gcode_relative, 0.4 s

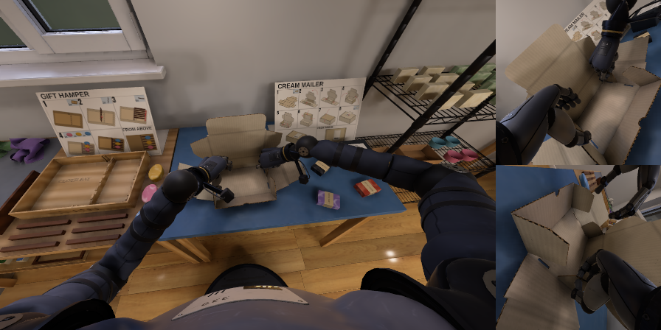R 544 -121 44, 42 2 -91, -3 100 1, 0, tips 18 38 105, 19 51 107, 7 45 63, -10 43 56, -22 42 51. L 451 49 126, 21 -10 -97, -88 42 -24, 60, tips 15 -9 124, 21 -85 125, 4 -84 125, -12 -85 121, -27 -87 110. Base. Head -5 52. Camera 122 -6 609, 61 -5 -79, -9 -100 0

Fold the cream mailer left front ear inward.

T2 G91 G1 X-26.5 Y35.3 Z-3.8 A-6.5 B-7.0 C25.6 S60.2
